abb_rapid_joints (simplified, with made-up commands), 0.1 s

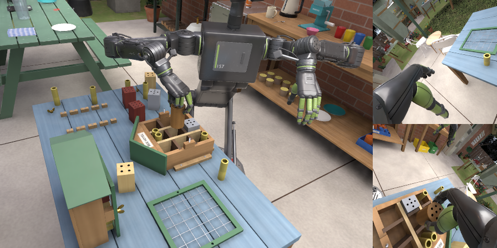R joints 87 74 -71 117 106 -68 -16, 409 -244 198, 0 1 -100, 53 85 1, 49, tips 18 15 125, 22 79 125, 4 79 124, -10 40 67, -22 39 60. L joints 107 45 -84 109 -105 87 -116, 501 162 267, 0 0 -100, -100 0 0, 96, tips 15 12 123, 21 -106 124, 4 -106 125, -13 -107 122, -28 -104 102. Torso joints 359. Base. Camera 1280 -285 771, -80 7 -60, 3 100 8
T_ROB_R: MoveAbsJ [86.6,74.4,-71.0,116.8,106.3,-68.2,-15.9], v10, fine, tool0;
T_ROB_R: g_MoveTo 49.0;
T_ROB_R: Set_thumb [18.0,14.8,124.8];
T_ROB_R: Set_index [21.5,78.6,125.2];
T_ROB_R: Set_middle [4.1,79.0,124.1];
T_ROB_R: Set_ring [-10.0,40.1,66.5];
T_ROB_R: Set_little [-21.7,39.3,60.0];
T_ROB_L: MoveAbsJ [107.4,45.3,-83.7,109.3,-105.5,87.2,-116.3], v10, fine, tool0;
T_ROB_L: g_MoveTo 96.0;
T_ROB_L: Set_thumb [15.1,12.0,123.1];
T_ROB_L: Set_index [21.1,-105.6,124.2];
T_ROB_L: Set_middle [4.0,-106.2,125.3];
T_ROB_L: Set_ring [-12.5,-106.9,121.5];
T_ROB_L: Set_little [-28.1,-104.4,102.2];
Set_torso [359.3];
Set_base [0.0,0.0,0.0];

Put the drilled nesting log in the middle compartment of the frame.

T_ROB_R: MoveAbsJ [85.1,74.0,-71.3,114.8,108.6,-69.3,-20.7], v80, fine, tool0;
T_ROB_R: g_MoveTo 34.0;
T_ROB_R: Set_thumb [17.7,29.0,122.9];
T_ROB_R: Set_index [20.9,73.2,124.9];
T_ROB_R: Set_middle [4.3,70.3,122.0];
T_ROB_R: Set_ring [-10.0,40.1,66.6];
T_ROB_R: Set_little [-21.5,39.3,60.1];
Set_base [0.1,0.2,0.0];
